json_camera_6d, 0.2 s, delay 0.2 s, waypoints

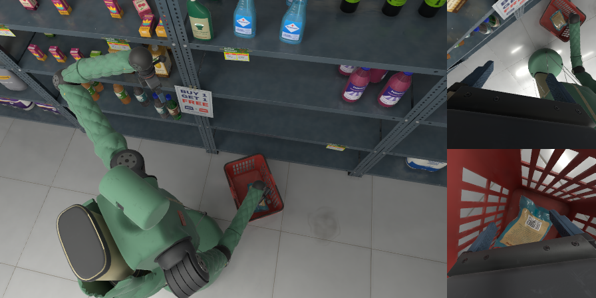R 277 348 2038, 27 53 80, -67 70 -24, 110. L -294 -256 1317, 8 40 91, 55 75 -37, 110. Camera 2177, -8 -39 -92
{"right": {"position": [0.277, 0.348, 2.038], "rotation": [0.691, 0.476, -0.545, -0.672, 0.701, -0.240], "gripper": 0.110}, "left": {"position": [-0.294, -0.256, 1.317], "rotation": [0.832, -0.532, 0.159, 0.549, 0.748, -0.372], "gripper": 0.110}}

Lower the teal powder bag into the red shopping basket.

{"right": {"position": [0.264, 0.307, 1.952], "rotation": [0.686, 0.475, -0.551, -0.675, 0.697, -0.240], "gripper": 0.110}, "left": {"position": [-0.295, -0.256, 1.317], "rotation": [0.832, -0.532, 0.158, 0.549, 0.749, -0.371], "gripper": 0.110}}
